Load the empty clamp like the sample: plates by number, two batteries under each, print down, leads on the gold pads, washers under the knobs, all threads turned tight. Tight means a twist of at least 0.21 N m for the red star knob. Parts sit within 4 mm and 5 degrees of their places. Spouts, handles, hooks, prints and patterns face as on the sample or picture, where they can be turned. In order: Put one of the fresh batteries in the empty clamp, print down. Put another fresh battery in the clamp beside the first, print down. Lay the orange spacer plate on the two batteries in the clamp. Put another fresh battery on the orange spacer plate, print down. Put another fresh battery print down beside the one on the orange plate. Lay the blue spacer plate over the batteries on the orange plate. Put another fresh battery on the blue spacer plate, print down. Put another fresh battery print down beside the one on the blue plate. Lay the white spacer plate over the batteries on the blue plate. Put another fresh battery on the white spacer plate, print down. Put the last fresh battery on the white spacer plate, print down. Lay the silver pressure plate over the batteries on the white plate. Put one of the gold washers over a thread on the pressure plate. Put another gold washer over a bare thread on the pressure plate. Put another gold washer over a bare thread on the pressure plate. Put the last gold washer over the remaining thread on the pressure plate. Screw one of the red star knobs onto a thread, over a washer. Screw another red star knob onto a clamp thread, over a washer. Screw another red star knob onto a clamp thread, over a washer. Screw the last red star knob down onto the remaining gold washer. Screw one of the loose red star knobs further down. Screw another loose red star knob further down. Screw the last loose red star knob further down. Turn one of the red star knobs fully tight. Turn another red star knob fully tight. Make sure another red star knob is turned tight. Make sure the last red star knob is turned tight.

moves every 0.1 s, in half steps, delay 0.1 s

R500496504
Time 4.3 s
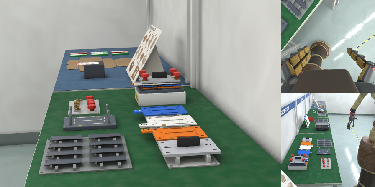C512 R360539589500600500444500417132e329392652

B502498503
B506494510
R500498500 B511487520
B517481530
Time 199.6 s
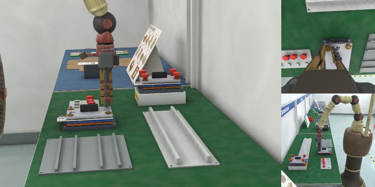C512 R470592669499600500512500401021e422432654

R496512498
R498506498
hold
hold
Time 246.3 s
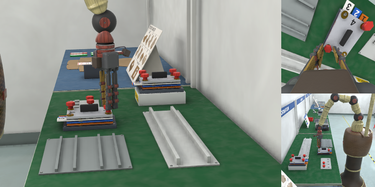C512 R473589648500600501434500576037e425427641

R498498498500384500500
R498498498500384500500
R498498498500384500500
R498496498500384500500
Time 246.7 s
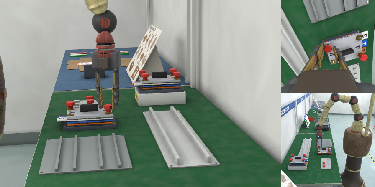C512 R473590648500600501400500504037e425427641

R498496498500384500500
R498496498500384500500
R498498498500384500500
R498498498500384500500
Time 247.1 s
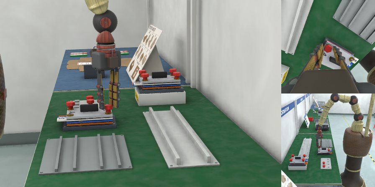C512 R472590648499600500430500429037e425427641

R498498498500384500500
R498496498500384500500
R498496500500384500500
R498496500500384500500
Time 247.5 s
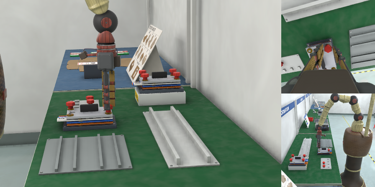C512 R473590648499600500504500400037e425428641

R498496498500384500500
R498498498500384500500
R498498498500384500500
R498498498500384500500
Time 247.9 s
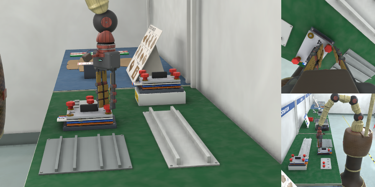C512 R473590649499600499576500435037e425427642

R498496498502386498500
R498496498502386498500
R498496498500384500500
R498496498498384500500
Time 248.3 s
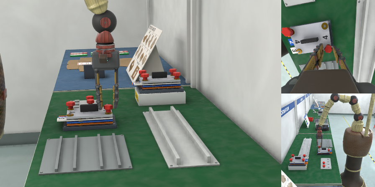C512 R472590649500600499599500511037e425427641

R498496498500384500500
R498496498500384500500
R498498498500384500500
R498498498500392500482
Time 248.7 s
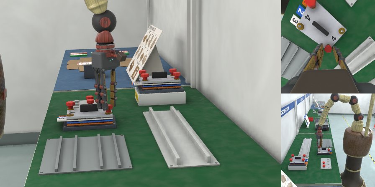C512 R472589648500600499559500581037e425427641

R498496498500432500500
hold
hold
R498498498
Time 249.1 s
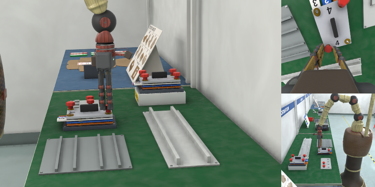C512 R472589648501600499512501599035e425427641

hold
hold
hold
hold
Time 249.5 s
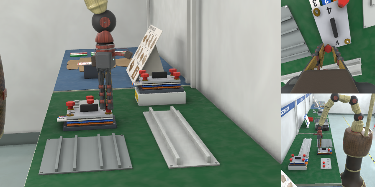C512 R472589649501600499513500599029e425427641

R498498498502546500500
R498498498502592500500
R498498498500614500500
R498498498500616500500
